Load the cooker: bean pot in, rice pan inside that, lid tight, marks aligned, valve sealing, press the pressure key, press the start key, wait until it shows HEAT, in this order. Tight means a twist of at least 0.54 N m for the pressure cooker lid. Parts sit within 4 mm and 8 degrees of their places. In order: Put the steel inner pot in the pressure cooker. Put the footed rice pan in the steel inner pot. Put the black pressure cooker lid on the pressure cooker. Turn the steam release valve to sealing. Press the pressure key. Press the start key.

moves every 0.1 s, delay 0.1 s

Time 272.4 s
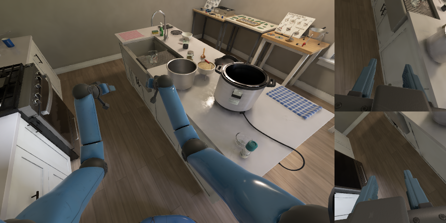C549 R476632421465561572593534516050e525624309 L416632410509560579593466516050e429636297 E498548

B532529467
B531528468
B530527468
B530527468
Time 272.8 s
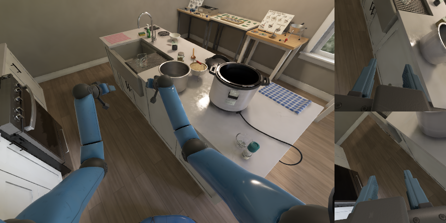C549 R476632421465561572593534516050e525624309 L416632410509560579593466516050e429636297 E498548

B529527470
B528526471
B528525471
B527524472
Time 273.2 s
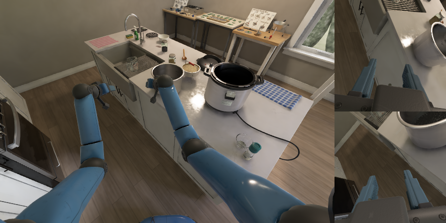C549 R476632421465561572593534516050e525624309 L416632410509560579593466516050e429636297 E498548

B526524473
B525523474
B524522475
B523521476
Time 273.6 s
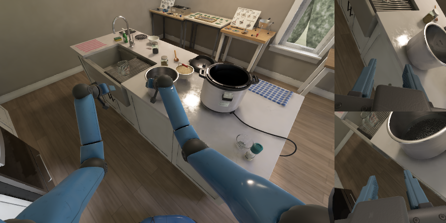C549 R476632421465561572593534516050e525624309 L416632410509560579593466516050e429636297 E498548

B522520477
B521519478
B519518479
B518518480
